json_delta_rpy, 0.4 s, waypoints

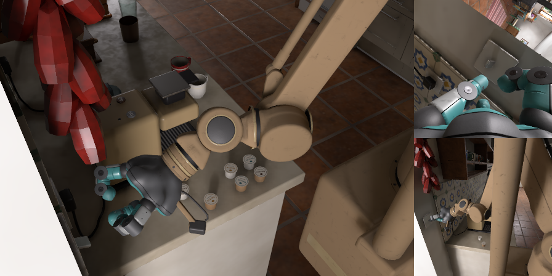R 227 570 1213, 0 89 -47, 0 47 89, 27, tips 0 -3 115, 30 17 97, -30 17 96. Camera -181 653 1799, 59 -37 -72, -52 -86 1

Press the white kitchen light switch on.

{"arm": {"position": {"x": -5.9, "y": 36.7, "z": -34.9}, "rotation": {"roll": -0.7, "pitch": -0.2, "yaw": 0.0}, "thumb": {"thumb_x": 0.0, "thumb_y": -0.3, "thumb_z": 1.0}, "index": {"index_x": 0.2, "index_y": 0.0, "index_z": 0.2}, "middle": {"middle_x": -0.5, "middle_y": -0.3, "middle_z": 0.8}}}
